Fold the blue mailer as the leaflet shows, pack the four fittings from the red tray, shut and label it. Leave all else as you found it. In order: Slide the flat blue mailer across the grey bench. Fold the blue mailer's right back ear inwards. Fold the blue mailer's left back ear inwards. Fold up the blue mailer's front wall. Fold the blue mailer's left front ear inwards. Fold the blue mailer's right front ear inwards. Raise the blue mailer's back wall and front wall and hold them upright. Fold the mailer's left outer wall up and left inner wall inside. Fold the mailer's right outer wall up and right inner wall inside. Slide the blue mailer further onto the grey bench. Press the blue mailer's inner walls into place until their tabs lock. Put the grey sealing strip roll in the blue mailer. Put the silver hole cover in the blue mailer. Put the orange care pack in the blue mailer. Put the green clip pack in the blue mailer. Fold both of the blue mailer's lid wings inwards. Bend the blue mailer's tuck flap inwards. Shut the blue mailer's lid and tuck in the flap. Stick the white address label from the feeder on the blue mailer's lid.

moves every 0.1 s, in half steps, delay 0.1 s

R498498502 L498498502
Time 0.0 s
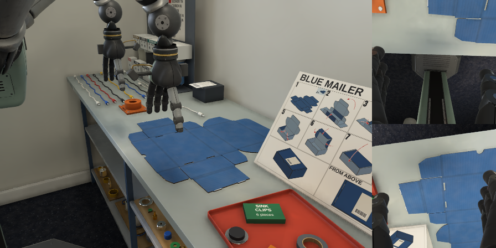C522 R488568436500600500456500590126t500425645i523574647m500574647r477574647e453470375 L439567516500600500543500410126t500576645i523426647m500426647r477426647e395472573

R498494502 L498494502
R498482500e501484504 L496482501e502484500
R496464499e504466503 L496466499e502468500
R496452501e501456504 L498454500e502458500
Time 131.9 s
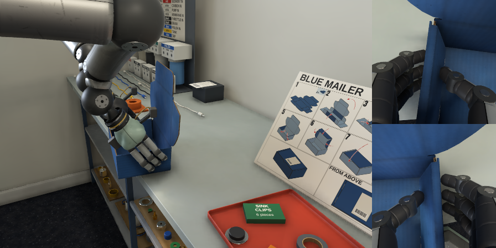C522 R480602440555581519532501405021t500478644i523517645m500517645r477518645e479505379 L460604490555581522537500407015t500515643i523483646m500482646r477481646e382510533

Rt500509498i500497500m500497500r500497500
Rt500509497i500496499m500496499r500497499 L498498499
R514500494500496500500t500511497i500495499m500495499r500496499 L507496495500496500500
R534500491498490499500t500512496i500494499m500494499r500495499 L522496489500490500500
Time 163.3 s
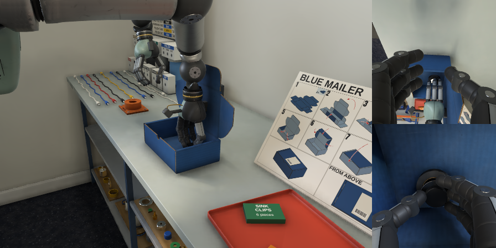C522 R507604467500600499450501587028t500480644i523512644m500526648r477522647e500496403 L470568527516594470589500546030t500524645i523477646m500477647r477477646e385489555

hold
R500502496t500514495m500486496r500490497
hold
Rt500512495i500501500m500487496r500491497
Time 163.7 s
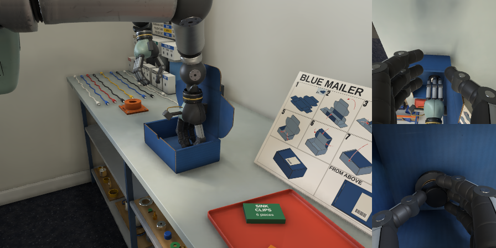C522 R507605467499600500450500587028t500480644i523512644m500526647r477522647e500498403 L470568527516594470589500546030t500524645i523477646m500477647r477477646e385489555

Rt500504498i500507501m500493498r500497498
Rt500494500i500513502m500499499r500503499
Rt500491501i500514502m500501499r500505499
Rt500491502r500506500
Rt500493501i500505501m500502500
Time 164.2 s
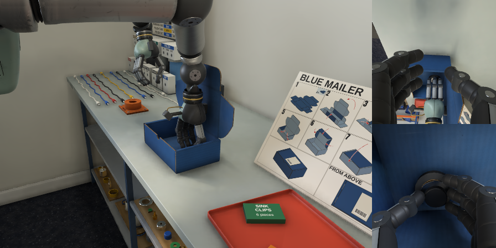C522 R507605467499600500450500587032t500476644i523522646m500526646r477524646e501498403 L470568527516594470589500546030t500524645i523477646m500477647r477477646e385489555

Rt500497501r500502501
Rt500499500
R499476497
R499434497m500501501r500499500
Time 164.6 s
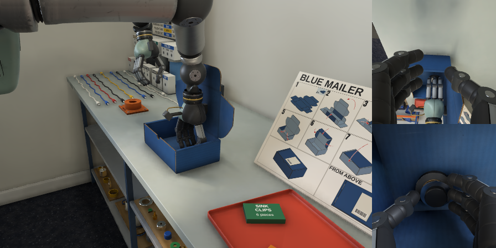C522 R507605467499600500450500587039t500471645i523527647m500527646r477528647e501498402 L470568527516594470589500546030t500524645i523477646m500477647r477477646e385489555

R500408491
R501408476
R510424451500506500500t500497500i500504500m500503500r500503500
R521450421500516500500t500493500i500507500m500506500r500507500e521466425
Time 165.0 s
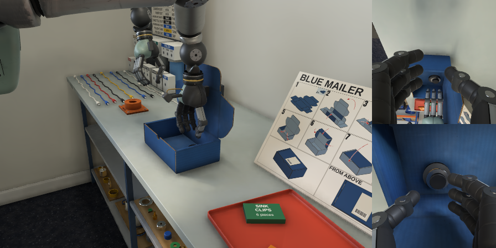C522 R507588465500600500450500587040t500471645i523527647m500528647r477527647e502488397 L470568527516594470589500546030t500524645i523477646m500477647r477477646e385489555

R529476400500528500500t500490500i500510500m500509500r500510500e518466417
R537492391499538502500t500490500i500510500m500510500r500510500e516478409
R538498387499542502500e513496401
R539500385500544500500e508506398
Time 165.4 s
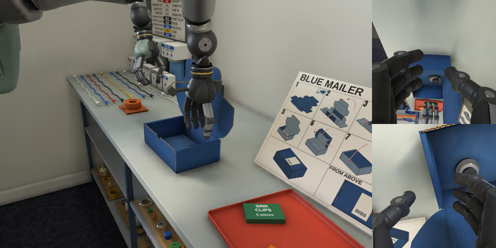C522 R513582445500600500469500595056t500463645i523536647m500536647r477536647e507481378 L470568527516594470589500546030t500524645i523477646m500477647r477477646e385488555

R540500383500546500500e502508397
R541500386500546500500e495508405
R542500384498546499500t500499500e489508404
R539500385498544499500e483510410
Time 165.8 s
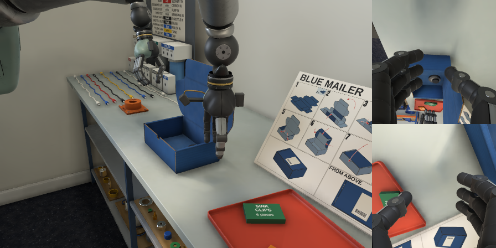C522 R522582420500600501503500600063t500459645i523540647m500540647r477540647e507482354 L470568527516594470589500546030t500524645i523477646m500477647r477477646e385488555

R539502385500544500500e478510412
R541500386500544500500e475510422
R538504387498542499500e473510430
R532510395498536499500
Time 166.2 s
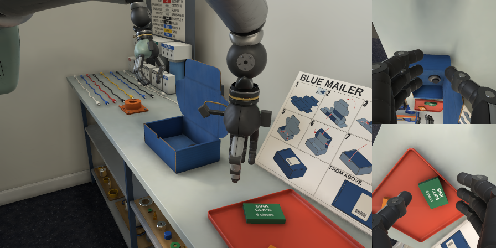C522 R531582395500600501537500593064t500459645i523540647m500540647r477540647e502484333 L470568527516594470589500546030t500524645i523477646m500477647r477477646e385489555

R528514398500532500500
R525518400500528500500
R523520404498524499500
R523522404498524499500
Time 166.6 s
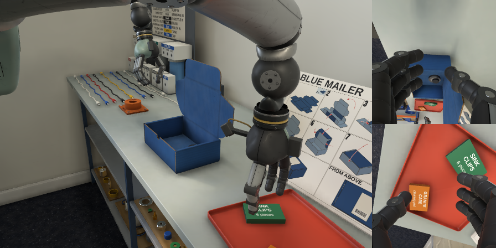C522 R538586372500600501559500581064t500459645i523540647m500540647r477540647e495488319 L470568527516594470589500546030t500524645i523477646m500477647r477477646e385489555

R517516428500518500500
R508506468500508500500
R500498496
hold
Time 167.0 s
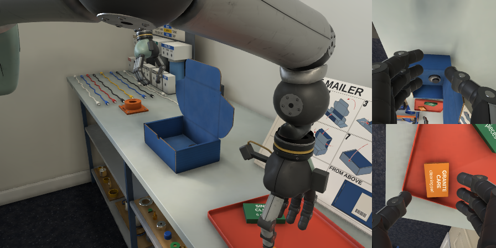C522 R542590357499600501569500573064t500459645i523540647m500540647r477540647e491491312 L470568527516594470589500546030t500524645i523477646m500477647r477477646e385489555

hold
hold
R507528495
R514558489
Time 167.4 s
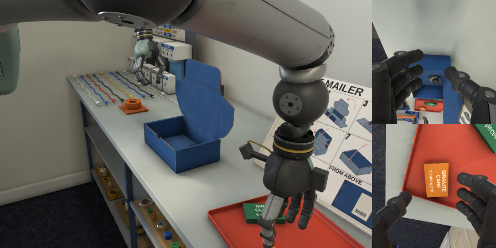C522 R542589357500600500569500573064t500459645i523540647m500540647r477540647e491491312 L470568527516594470589500546030t500524645i523477646m500477647r477477646e385489554

R512564490
R508554493
R502550496
R498542499501498498500
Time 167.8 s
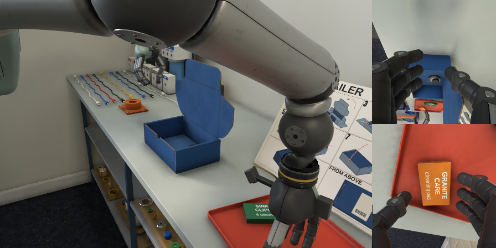C522 R546602355499600500569500573064t500459645i523540647m500540647r477540647e494495316 L470568527516594470589500546030t500524645i523477646m500477647r477477646e385489554

R498524499
R497504501
Rt500504500i500497500m500497500r500497500
Rt500507500i500493500m500493500r500493500
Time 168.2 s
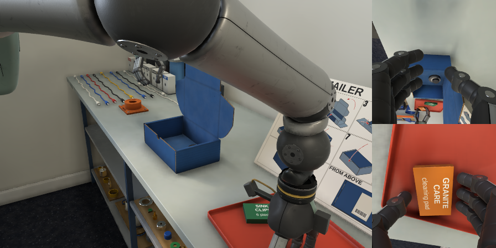C522 R546608355500600501568499573064t500459645i523540647m500540647r477539647e495497317 L470568527516594470589500546030t500524645i523477646m500477647r477477646e385489555

Rt500510500i500490500m500490500r500490500
Rt500503500i500498500m500498500r500498500
Rt500513497i500493499m500493499r500493499
Rt500524493i500487498m500487498r500487498
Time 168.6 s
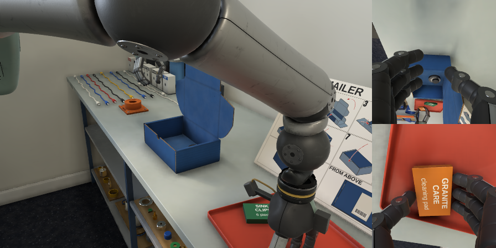C522 R546608356501600501568499573051t500466645i523533647m500534647r477533647e495497317 L470568527516594470589500546030t500524645i523477646m500477647r477477646e385489555

Rt500530489i500483496m500483496r500483496
Rt500526491
R495490497t500525492i500483497m500484497r500484497
R495468497t500522493i500485497m500486497r500485497e500482500
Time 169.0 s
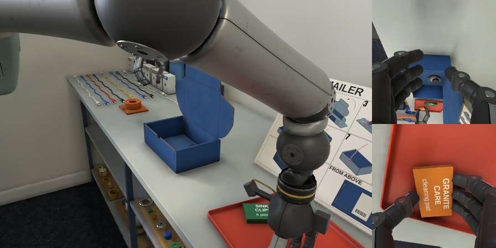C522 R546608356500600501568499573043t500471644i523532646m500532646r477531646e495497317 L470568527516594470589500546030t500524645i523477646m500477647r477477646e385489555

R498442499t500521494i500486498m500487498r500486498
R500422500t500520494i500487498m500488498r500487498
R497434501t500519495i500488498m500489498r500488498
R499464502t500518495i500489498r500489498
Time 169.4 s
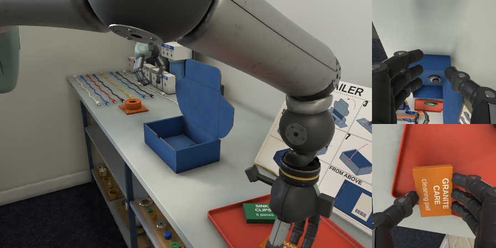C522 R546597355500600501568499573044t500470644i523531646m500531646r477531647e493493315 L470568527516594470589500546030t500524645i523477646m500477647r477477646e385488555

Rt500517496m500490498r500490498
Rt500516496i500490498m500491498
Rr500491498
Rt500515496i500491498
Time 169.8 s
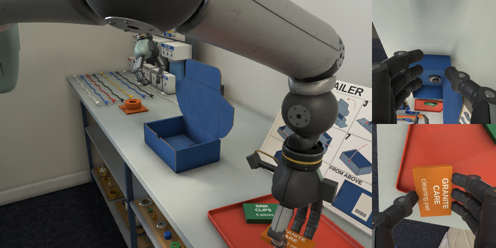C522 R546593355500600501568500573044t500469644i523531647m500531646r477531647e492492314 L470568527516594470589500546030t500524645i523477646m500477647r477477646e385488555

R493492505498498499500m500492498
R479466536500486500500
R464442574500474500500
R454450598500466500500e519474532
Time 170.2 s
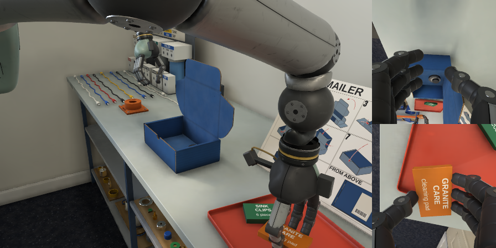C522 R544590358500600500565500576044t500469644i523531647m500531646r477531647e492491314 L470568527516594470589500546030t500524645i523477646m500477647r477477646e385488555

R448474604499466502500e529478549
R448486608499466502500e533482558
R447494610500466500500
R446498609502466501500
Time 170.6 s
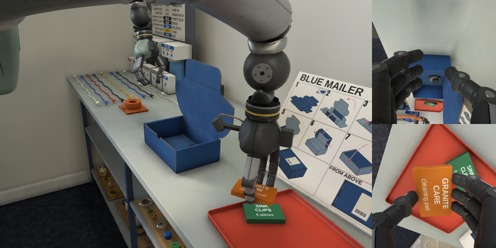C522 R533583381500600500543500590044t500469644i523531647m500531646r477531647e498486323 L470568527516594470589500546030t500524645i523477646m500477647r477477646e385489555

R446496609502466501500
R446494609502466501500e530488590
R445496611500466500500
R447494610500468500500
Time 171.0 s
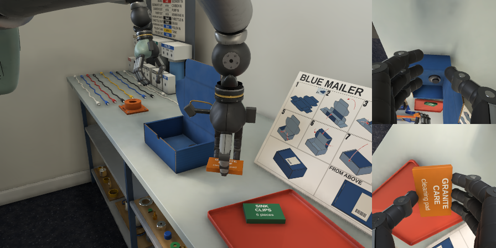C522 R522583405500600500518500598044t500469644i523531647m500531646r477531647e504484340 L470568527516594470589500546030t500524645i523477646m500477647r477477646e385488555

R447496607502468501500
R446496609502466501500e508494606
R447496607502466501500e500492613
R447494607500466500500e494496612
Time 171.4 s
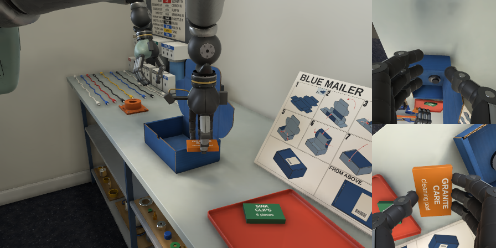C522 R510582430500600499492501600044t500469644i523531647m500531646r477531647e508483363 L470568527516594470589500546030t500524645i523477646m500477647r477477646e385489555

R447496607500466500500e486502614
R447496606502468501500e479498606
R448498601502468501500
R452502597501472498500
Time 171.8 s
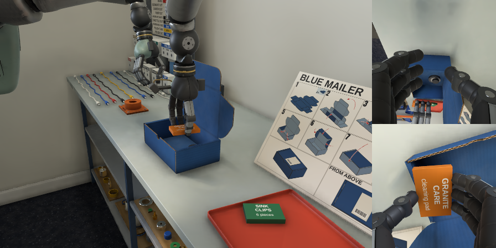C522 R499581454499600499467501594044t500469644i523531647m500531646r477531647e505482387 L470569527516594470589500546030t500524645i523477646m500477647r477477646e385489555

R455512587503476499500
R466540566502484501500
R480570539
R489588517
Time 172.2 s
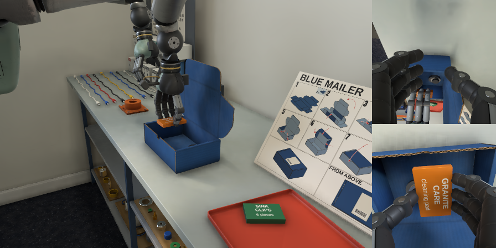C522 R490586473499600499451501587044t500469644i523531647m500531646r477531647e498485406 L470568527516594470589500546030t500524645i523477646m500477647r477477646e385489555

R497592501e491556522
R500572496
R497550496
R496524498
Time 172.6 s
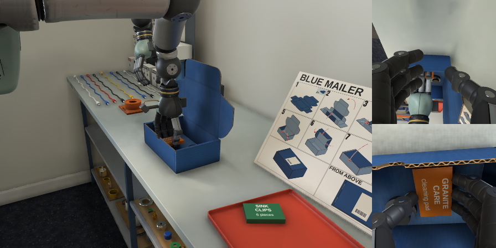C522 R489605476499600499451500587044t500469644i523531647m500531646r477531647e495497412 L470568527516594470589500546030t500524645i523477646m500477647r477477646e385489555

hold
R500498496501500498500
hold
hold
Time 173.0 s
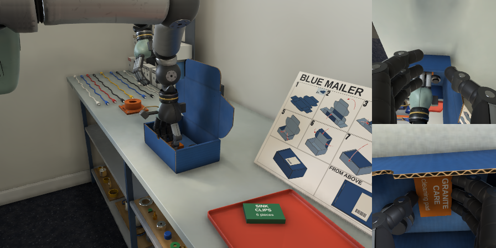C522 R488608476500600499451500587044t500469644i523531646m500531646r477531647e495499412 L470568527516594470589500546030t500524645i523477646m500477647r477477646e385489555

hold
hold
hold
R500498496
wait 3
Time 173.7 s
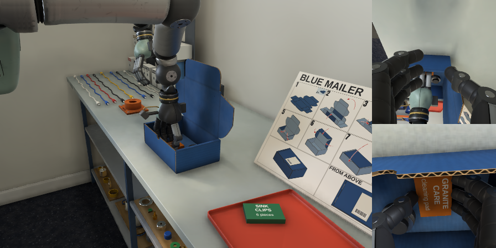C522 R489608475500600500451500587046t500468644i523532647m500531646r477531647e495499412 L470568527516594470589500546030t500524645i523477646m500477647r477477646e385489555

Rt500508498i500495499m500496499r500496499
Rt500499500i500499500m500499500r500499500
Ri500501500m500501500r500501500
hold
Rt500501500i500501500m500501500r500501500
Rt500499500i500502500m500502500r500501500
Rt500497500i500505500m500505500r500504500
Rt500496500i500504500m500504500r500504500
Ri500502500m500502500
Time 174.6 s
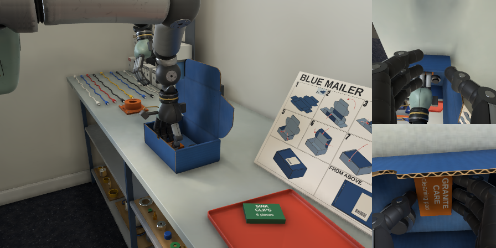C522 R489608475500600500451500587052t500465645i523535647m500535646r477534647e495499412 L470568527516594470589500546030t500524645i523477646m500477647r477477646e385489555

Rr500501500
R499474497
R499432497
R501404494
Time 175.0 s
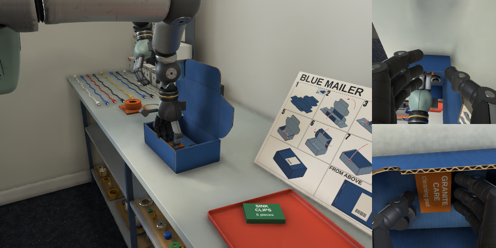C522 R489604475500600500451500587056t500463645i523536647m500536646r477536647e495498412 L470569527516594470589500546030t500524645i523477646m500477647r477477646e385489555

R501400485e509436478
R508418463499506502500t500496500i500503500m500503500r500503500e515444463
R522440435499520502500t500492500i500506500m500507500r500507500
R540466415500542500500t500490500i500510500m500510500r500510500e531468419
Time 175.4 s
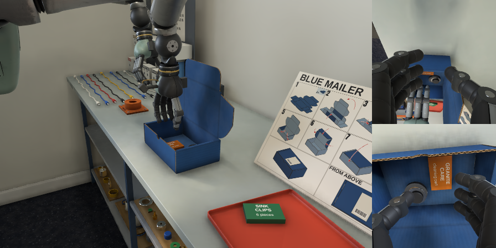C522 R490584470500600500454500589058t500462645i523538647m500537646r477537647e498485405 L470569527516594470589500546030t500524645i523477646m500477647r477477646e385489555

R560486407500564500500t500488500i500511500m500511500r500512500e529478414
R568498404500580500500t500488500i500512500m500512500r500512500e528500411
R567502406500584500500t500487500i500512500m500512500r500512500e525514409
R569502405500586500500t500490500i500509500e518516408
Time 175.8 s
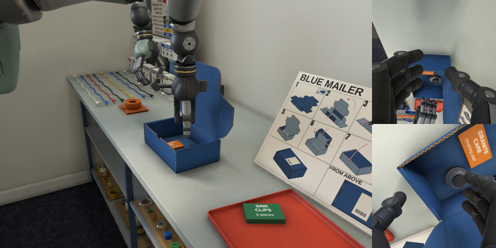C522 R503582450500600500503500600084t500449645i523550647m500551647r477551647e505481385 L470568527516594470589500546030t500524645i523477646m500477647r477477646e385488554

R569500405500586500500e511514413
R568500404500584500500e505508417
R570500404500586500500e499498423
R568502407500582500500e496498430
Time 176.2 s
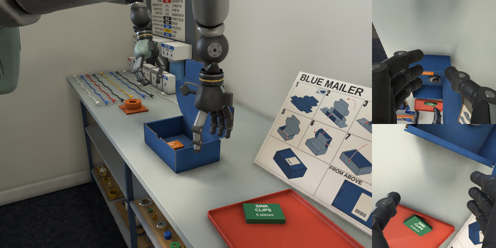C522 R518582429499600501564500577097t500442645i523557647m500557647r477557647e508483364 L470568527516594470589500546030t500524645i523477646m500477647r477477646e385489555

R568504407498580499500e495508436
R566512412498570499500e495516445
R565520419500558500500e494520454
R563524422500550500500e495522466
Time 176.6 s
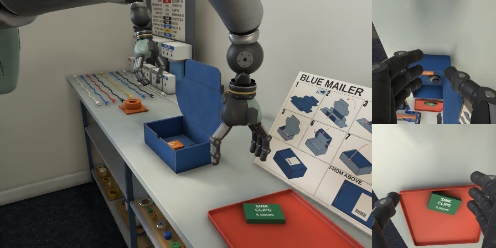C522 R534584410499600500595501530098t500441645i523557647m500557647r477557647e507484349 L470568527516594470589500546030t500524645i523477646m500477647r477477646e385488555

R561526421499548497500e495520470
R547520439499536497500
R522508471499518497500
R503498495
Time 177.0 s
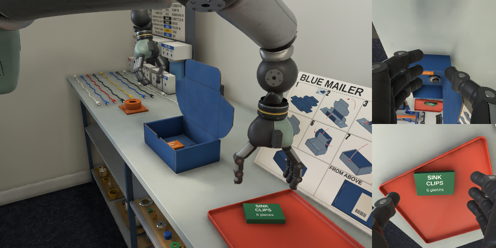C522 R546590396499600500600501499098t500441645i523557647m500557647r477557647e505488342 L470568527516594470589500546030t500524645i523477646m500477647r477477646e385488555

hold
R497498501500498500500
R498498499
hold
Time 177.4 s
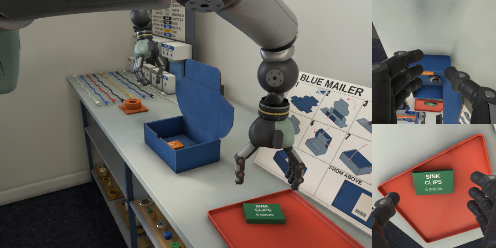C522 R546589396500600500600500499098t500441645i523557647m500557647r477557647e505489341 L470568527516594470589500546030t500524645i523477646m500477647r477477646e385488555

R497514492
R494542481
R492560476
R496560482
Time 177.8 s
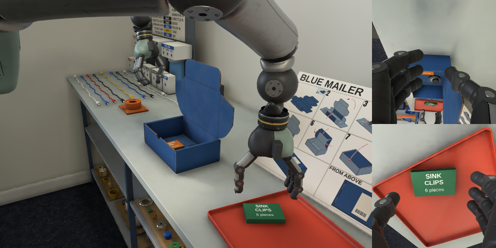C522 R545596393500600500600500499098t500441645i523557647m500557647r477557647e505491341 L470568527516594470589500546030t500524645i523477646m500477647r477477646e385488555

R498552490
R496548495
R496534498
R498514499
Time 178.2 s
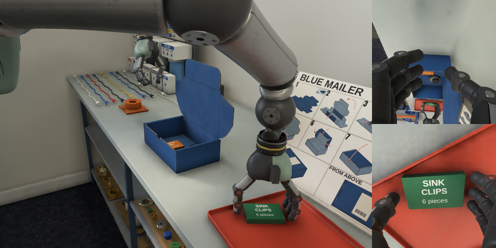C522 R545607391500600500600500499098t500441645i523557647m500557647r477557647e506497341 L470568527516594470589500546030t500524645i523477646m500477647r477477646e385488555

hold
Rr500501500
Rt500505500i500497500m500496500r500497500
Rt500506500i500493500m500493500r500494500
Rt500509500i500490500m500490500r500490500
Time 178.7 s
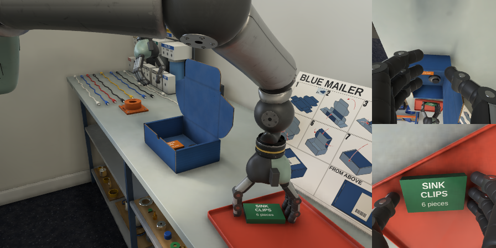C522 R545608391500600500600500499096t500442645i523557647m500555646r477556647e506498341 L470568527516594470589500546030t500524645i523477646m500477647r477477646e385488555

R496502498t500510500i500495500m500495500r500495500
Ri500494500m500495500r500495500
Rt500501500i500495500r500495500
Rt500497500i500499500m500499500r500499500
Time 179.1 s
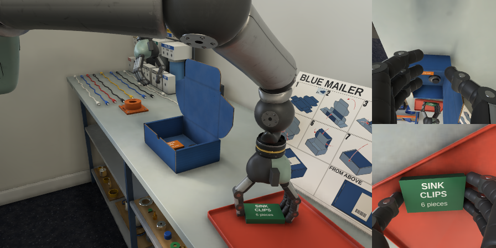C522 R545608392500600500600500499083t500448645i523550646m500549646r477549646e506498341 L470568527516594470589500546030t500524645i523477646m500477647r477477646e385488555

Rt500509501i500494501m500493501r500495501
Rt500523499i500489500m500488500r500490500
Rt500531497i500484500m500483500r500484500
R496492498t500527497e504490509
R497470496i500483499m500482499r500483499
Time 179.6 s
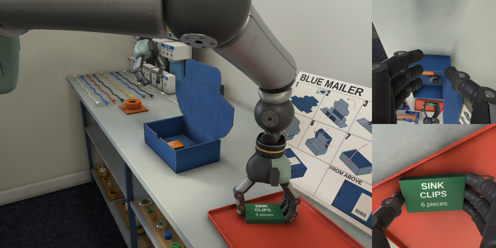C522 R545608392500600500600500499079t500450645i523548646m500547647r477547647e506498341 L470568527516594470589500546030t500524645i523477646m500477647r477477646e385488555

R498442499t500524498i500485499m500484499r500486499
R498422499t500520498i500488499m500487499r500489499
R497432501t500517499i500490500m500489500r500491500
R498464499t500514500i500492500m500491500r500493500
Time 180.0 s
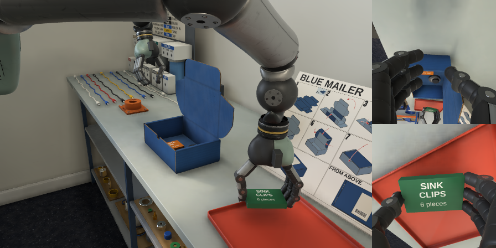C522 R545595391500600501600500499080t500449645i523547646m500546647r477546647e505493339 L470568527516594470589500546030t500524645i523477646m500477647r477477646e385489555

Rt500512500i500493500m500492500r500494500
Rt500511500i500494500m500493500r500495500
Rt500510500
Ri500495500
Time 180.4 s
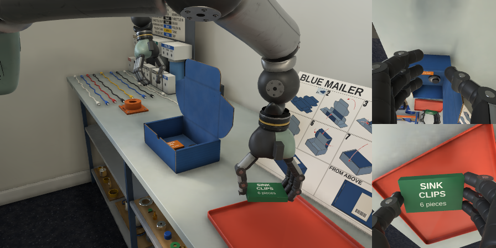C522 R545593391500600500600500499080t500449645i523547647m500546647r477546647e505491338 L470568527516594470589500546030t500524645i523477646m500477647r477477646e385489555

Rm500494500
R496498500t500510500r500496500
hold
hold
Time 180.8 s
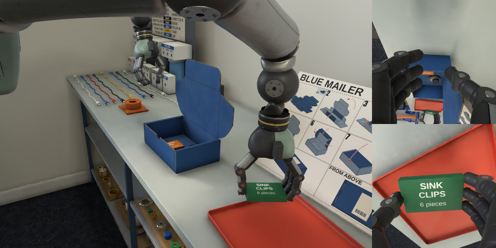C522 R545593392500600500600500499080t500448645i523547647m500546647r477546647e505491338 L470568527516594470589500546030t500524645i523477646m500477647r477477646e385489555

hold
R467462528500468500500
R434432558500434500500e502458519
R420444576500420500500e506462532
R416472583499416502500e511476548
